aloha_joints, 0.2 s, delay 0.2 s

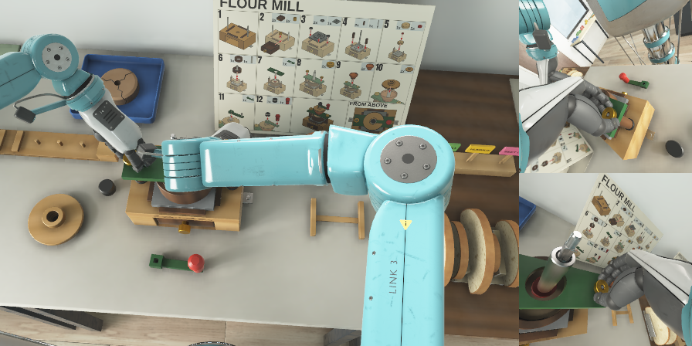R joints 95 14 -108 101 56 -91 122, 478 -59 168, 0 0 -100, 87 -49 0, 22, tips 14 28 124, 24 65 125, 7 66 124. L joints 85 30 -93 70 123 -75 -87, 478 122 167, 1 -1 -100, 49 87 0, 23, tips 19 -28 124, 23 -66 125, 6 -66 125. Torso joints 408. Base. Camera 119 -123 918, 42 1 -91, 6 -100 2
[1.491, 0.518, -1.625, 1.225, 2.152, -1.315, -1.512, 0.24, 0.019, -0.028, 0.124, 0.023, -0.066, 0.125, 0.006, -0.066, 0.125, 1.658, 0.237, -1.884, 1.767, 0.974, -1.593, 2.128, 0.23, 0.014, 0.028, 0.124, 0.024, 0.065, 0.125, 0.007, 0.066, 0.124, 0.408, 0.000, 0.000, 0.000]

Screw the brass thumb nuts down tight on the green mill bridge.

[1.490, 0.358, -1.611, 1.005, 2.133, -1.584, -1.839, 0.06, 0.014, -0.052, 0.116, 0.022, -0.055, 0.122, 0.006, -0.056, 0.121, 1.603, 0.137, -1.819, 1.596, 1.082, -1.783, 2.349, 0.07, 0.022, 0.047, 0.118, 0.022, 0.058, 0.123, 0.006, 0.059, 0.122, 0.408, 0.000, 0.000, 0.000]
